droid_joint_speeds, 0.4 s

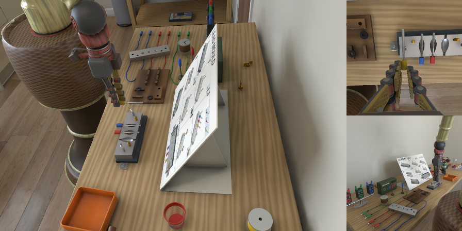R joints 41 13 35 98 1 34 -48, 417 -331 105, -1 2 -100, 12 -99 -2, 11. Torso joints 289. Camera 788 -915 672, -22 67 -71, 97 21 -10

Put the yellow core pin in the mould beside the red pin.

[0.26, 0.36, -0.10, -0.40, 0.00, 0.13, -0.26, 1.00, 0.000]
